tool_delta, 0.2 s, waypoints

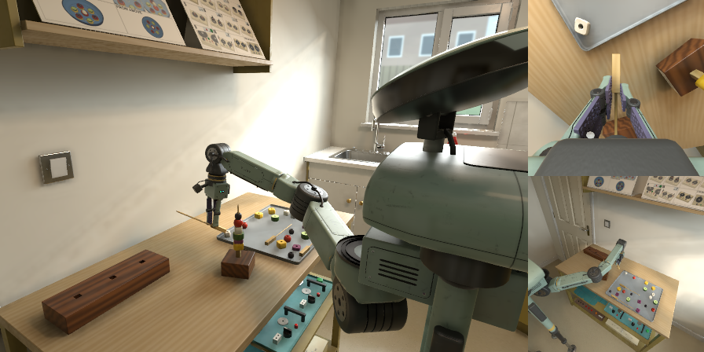R -172 457 1047, -8 100 -5, 57 0 -82, 13. Base. Camera 574, 0 27 96, 100 -1 0

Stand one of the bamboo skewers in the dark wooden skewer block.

R453513498502486515487 B500500500
